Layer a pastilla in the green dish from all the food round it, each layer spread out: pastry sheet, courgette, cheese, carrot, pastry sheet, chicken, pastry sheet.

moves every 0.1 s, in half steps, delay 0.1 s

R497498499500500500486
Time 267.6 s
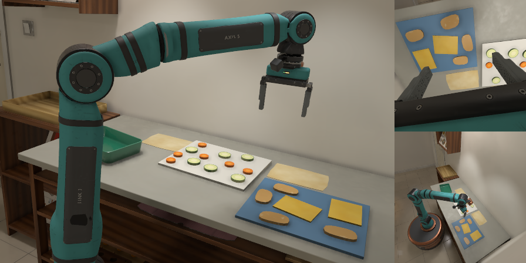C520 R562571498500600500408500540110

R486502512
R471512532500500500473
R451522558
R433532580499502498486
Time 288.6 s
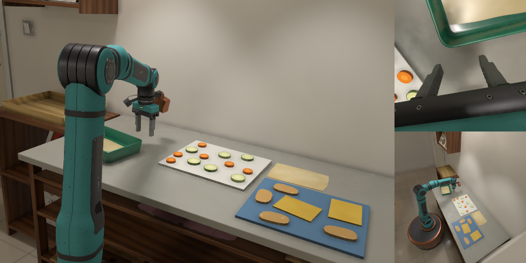C520 R456634606499600500421499561066

R632498488
R632498488
R635498489
R632498488
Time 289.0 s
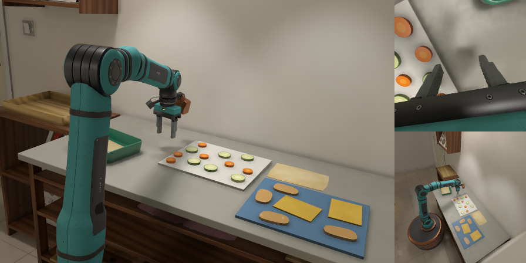C520 R478634604499600500421499561066

R617498489
R596498491
R560498495
R530498497
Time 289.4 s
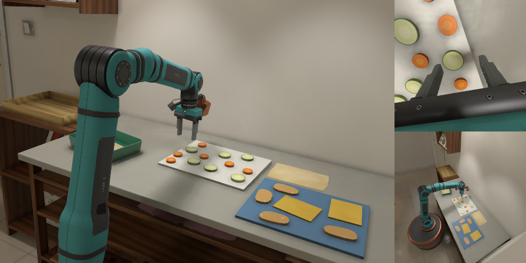C520 R496634602499600500421499561066

R508498498
hold
hold
hold
hold
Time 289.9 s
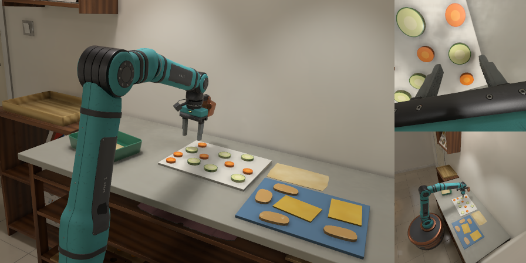C520 R500634602500600500421500561066

R497498499
hold
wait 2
R502530499
R504562500
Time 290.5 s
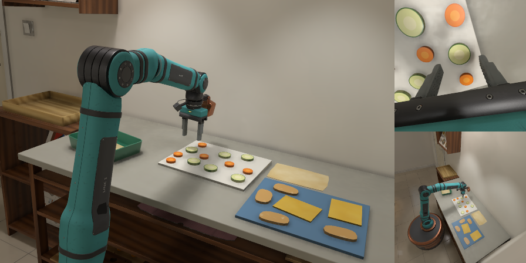C520 R500634602500600500421500561066

R504578500
R502566499
R501542497
R499524498
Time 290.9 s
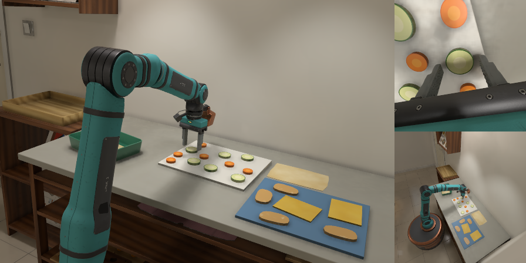C520 R500646602500600500421500561066

hold
R499504498
hold
R499498498500500500479
